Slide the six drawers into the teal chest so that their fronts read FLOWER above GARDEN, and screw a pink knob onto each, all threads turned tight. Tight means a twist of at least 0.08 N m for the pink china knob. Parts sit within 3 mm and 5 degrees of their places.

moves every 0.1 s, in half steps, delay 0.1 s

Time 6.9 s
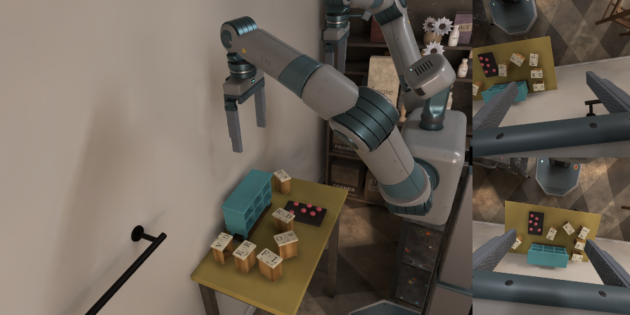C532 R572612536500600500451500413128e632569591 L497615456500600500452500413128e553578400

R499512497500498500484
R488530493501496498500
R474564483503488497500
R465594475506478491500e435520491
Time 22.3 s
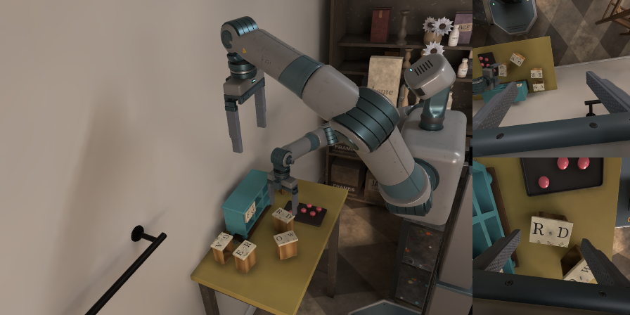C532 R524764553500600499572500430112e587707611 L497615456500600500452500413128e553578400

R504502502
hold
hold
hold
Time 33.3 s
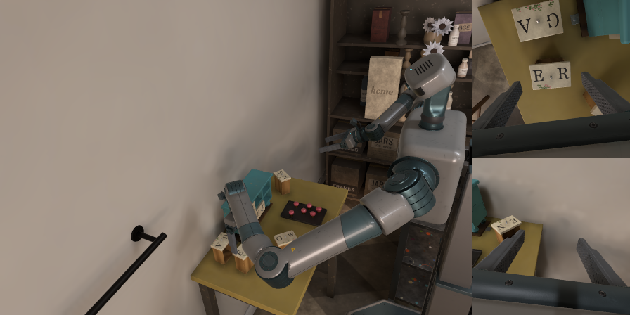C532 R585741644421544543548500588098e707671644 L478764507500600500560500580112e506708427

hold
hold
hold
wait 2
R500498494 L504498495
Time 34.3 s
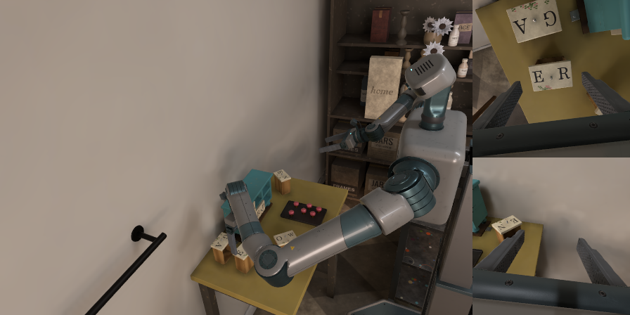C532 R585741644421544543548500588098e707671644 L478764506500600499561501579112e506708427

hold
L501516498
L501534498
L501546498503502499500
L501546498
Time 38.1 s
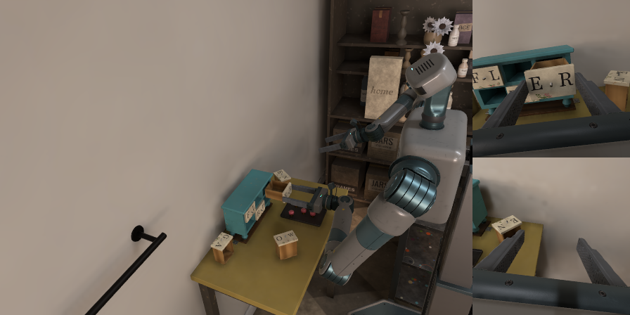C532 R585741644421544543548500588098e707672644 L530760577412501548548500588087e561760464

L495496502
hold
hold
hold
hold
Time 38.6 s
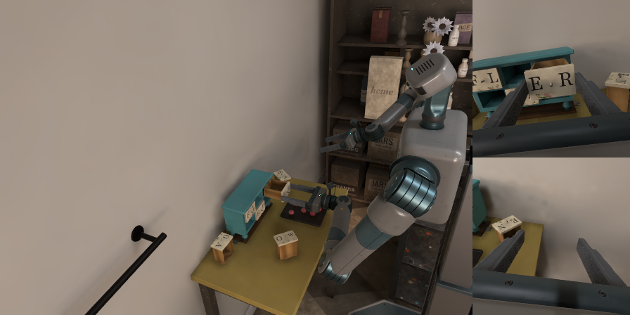C532 R585741644421544543548500588098e707672644 L529759578412500548548500588087e561759465

hold
L499500497
hold
L494500500
L490500503
L483498506
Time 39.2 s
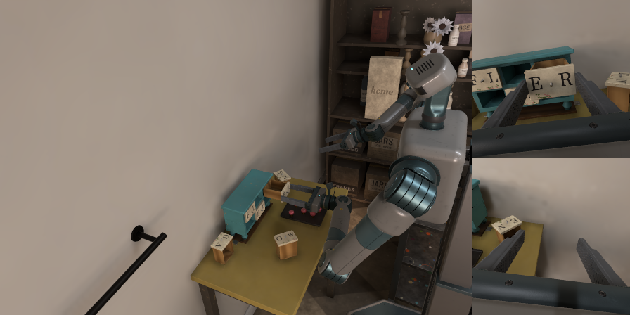C532 R585741644421544543548500588098e707672644 L528760578412500548548500588087e561759465

L477498510
L463498515e476486516
L454498522
L444498527
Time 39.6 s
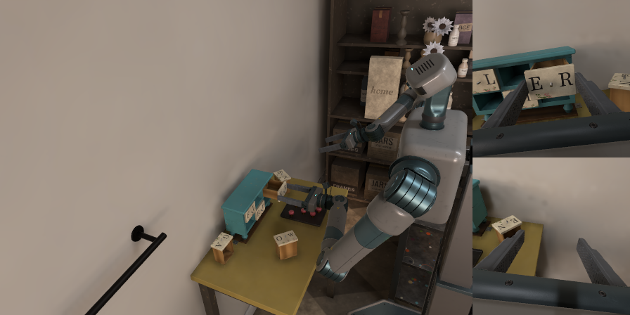C532 R585741644421544543548500588098e707672644 L522760582412500548548500588087e558757467

L438498531
L438496531
L443496529
L454496522
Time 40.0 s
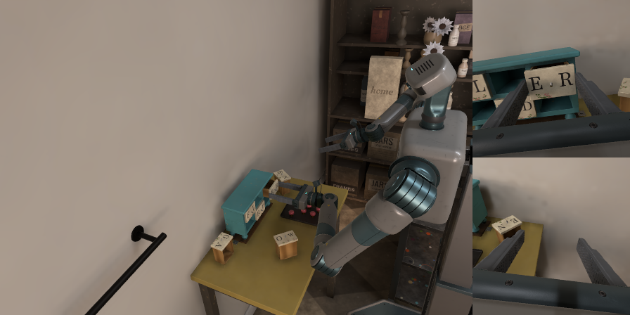C532 R585741644421544543548500588098e707672644 L513760587412500548548500588087e554754471

L465498516
L477498510
L485496505
L491496501
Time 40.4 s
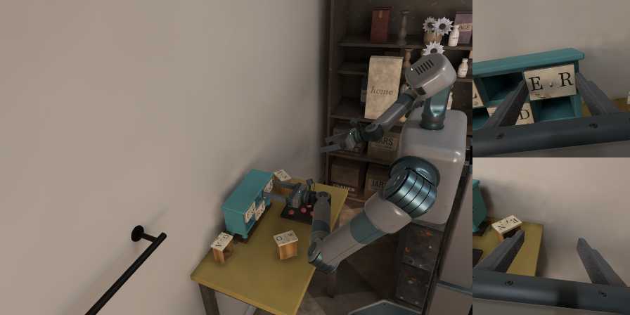C532 R585741644421544543548500588098e707672644 L508760589412500548548500588087e552753473

hold
L496498498502500501500
hold
hold
hold
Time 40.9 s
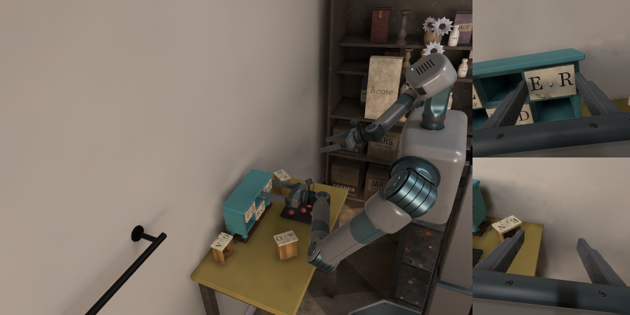C532 R585741643421544543548500588098e707672644 L508760589413500548548500587087e552753473

L501498498500500500500
hold
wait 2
L499498497500500500511
hold
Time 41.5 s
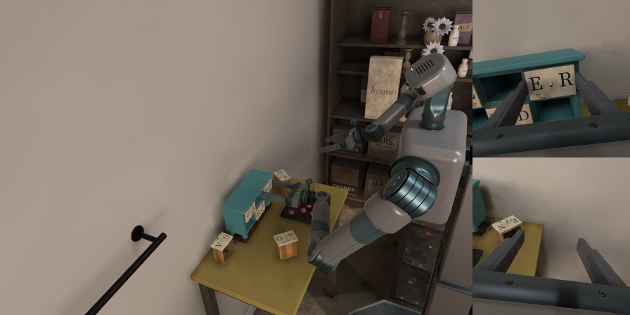C532 R585741644421544543548500588098e707672644 L508760590413500548548500587088e552753473

hold
hold
L505498493
L513498490500502496500
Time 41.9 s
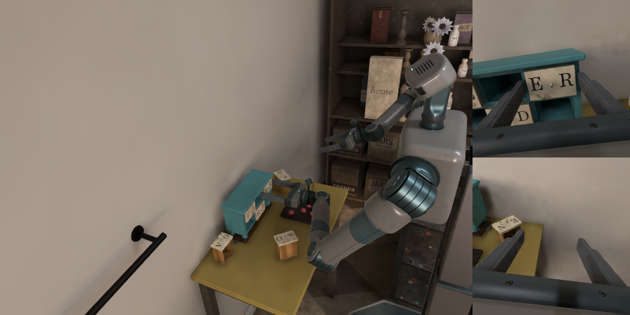C532 R585741644421544543548500588098e707672644 L508760590413500548548500587098e552753473

L519500484495508487500
L526504474488520476500
L527506459479532468514
L526508442468544463500
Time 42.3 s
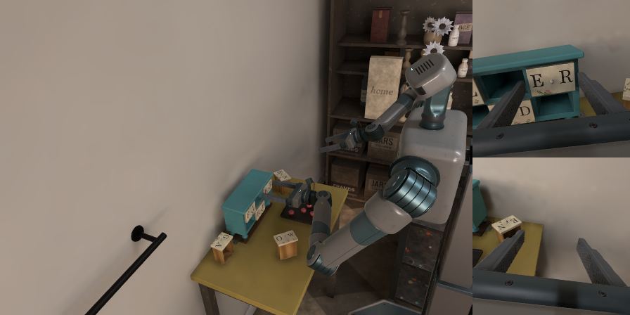C532 R585741644421544543548500588098e707672644 L512761585419516557558499582112e549753466

L525508424456550465500e389442379
L523508408446552467500
L522510392439550471500
L523512380434546471500
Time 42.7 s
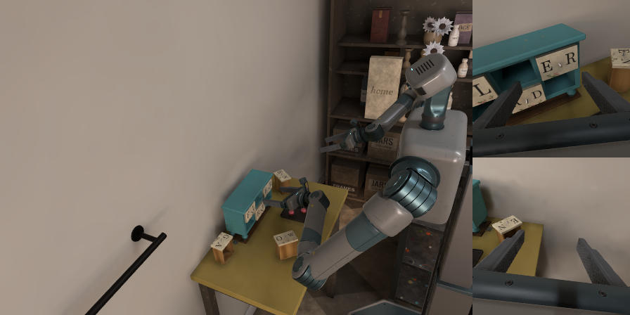C532 R585741643421544543548500588098e707672644 L514763573439542567576507565112e531743447

L522512366430540471500
L521510358424534469500
L522508347420528467500
L520504340416522462500
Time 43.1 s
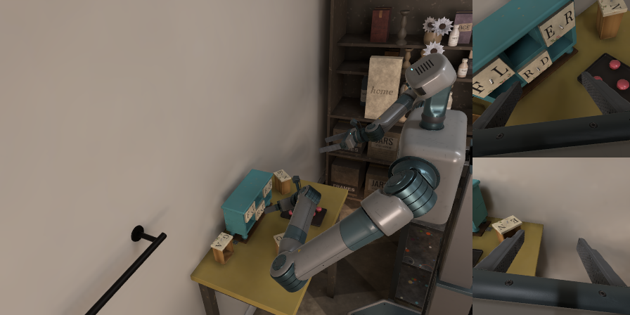C532 R585741643421544543548500588098e707671644 L517765552461575554589515543112e514723436

L522500336416516457500
L523494339419510450500
L522490356428506449500
L519490391445502456500
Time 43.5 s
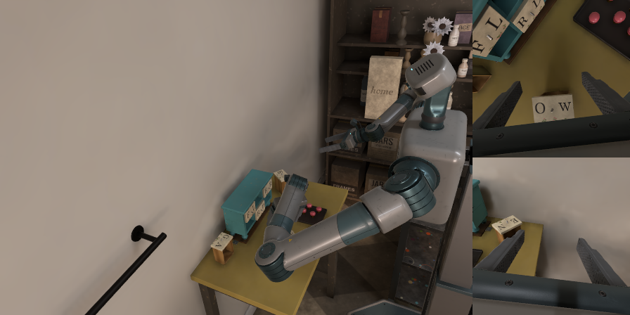C532 R585741644421544543548500588098e707671644 L521765525488598514595507530112e506708434

L512494427462500467500
L508498460478500480500
hold
L501500492495500496500
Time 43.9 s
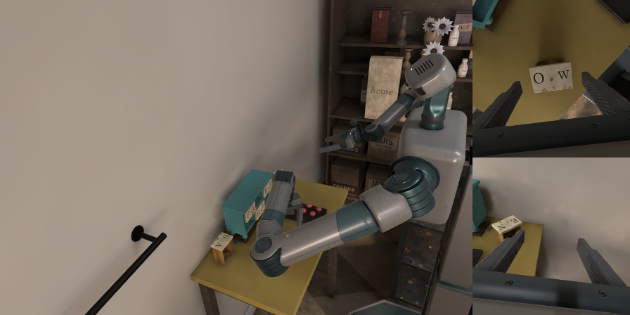C532 R585741644421544543548500588098e707671644 L522764518499600501596500529112e504704434

hold
hold
hold
L501516498498500499500
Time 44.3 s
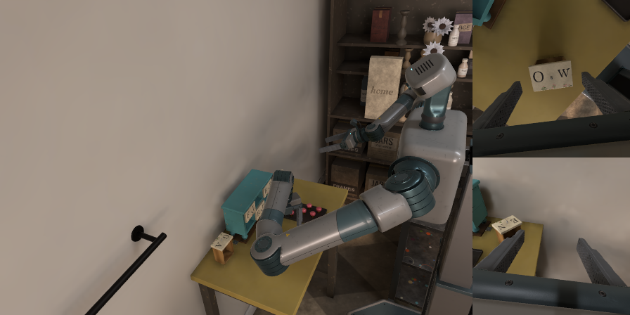C532 R585741644421544543548500588098e707671644 L522765518500600500596500529112e504704435

L501534498
L501548498e513530501
L501548498
L502538496
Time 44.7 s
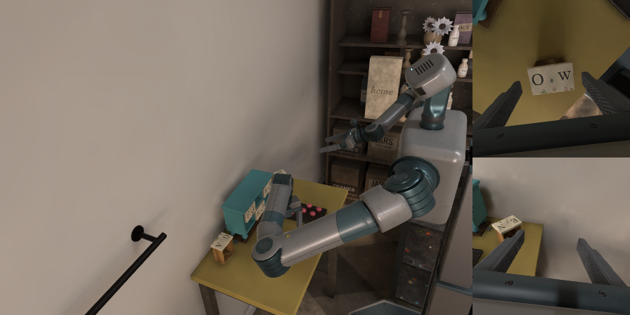C532 R585741644421544543548500588098e707671644 L522772518501600499596500529112e506708435

L502524496
hold
L501504498500500500460
L501500498500500500460
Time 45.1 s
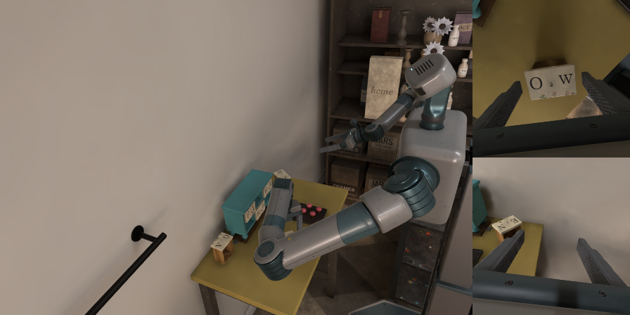C532 R585741644421544543548500588098e707671644 L522774518500600499596500529111e506709435

L501500498500500500460
L501498498500500500460
L501498498500500500490
L501494498502500501490
L499486502503500503490
L497472518510504508500
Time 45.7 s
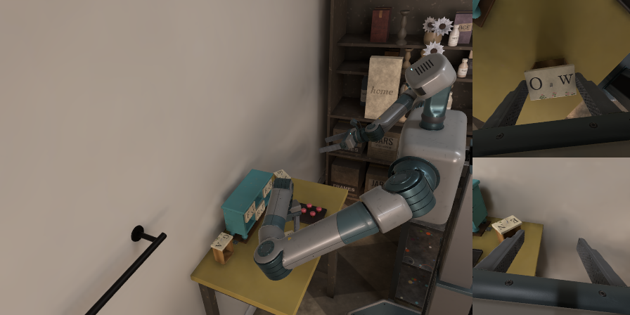C532 R585741644421544543548500588098e707671644 L522774518500600500596500529087e506709435

L495460543520506515500
L493452586541510527500
L494450621561510536500
L499454634579506539500
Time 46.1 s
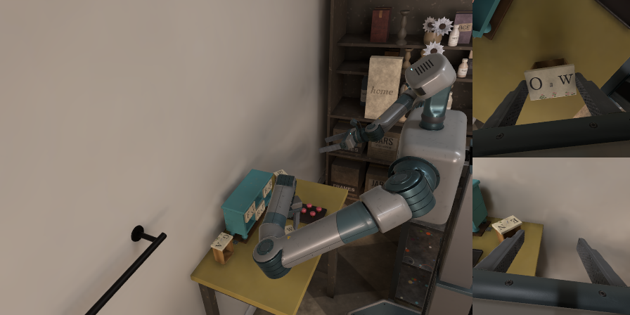C532 R585741644421544543548500588098e707671644 L521768527491599513596506526087e506709436

L506460628588500538500
L512466604590492534500e565600442
L515472580587484529500
L517476554581478524500
